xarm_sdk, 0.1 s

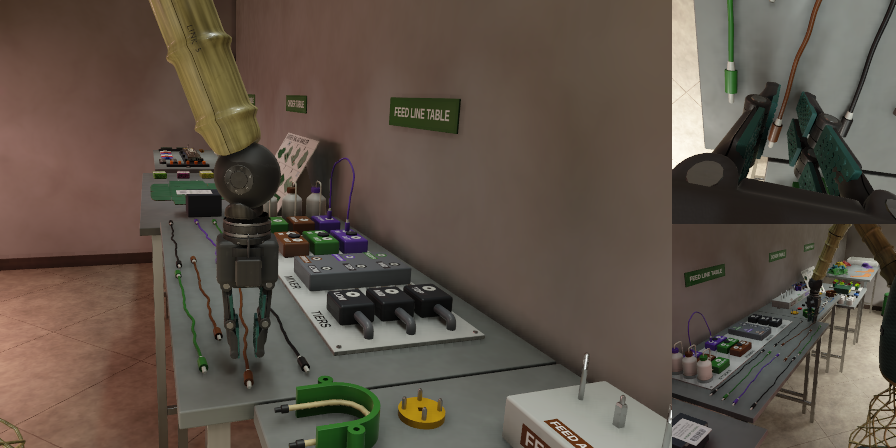R 510 -612 46, 0 1 -100, 93 -36 0, 20. Camera 215 -1279 378, 54 82 -22, 84 -54 4
arm.set_servo_cartesian([510.2, -611.7, 46.2, -180.0, -0.3, 68.9])
arm.set_gripper_position(155)

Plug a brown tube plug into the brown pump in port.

arm.set_servo_cartesian([508.6, -617.3, 42.7, -180.0, -0.3, 68.9])
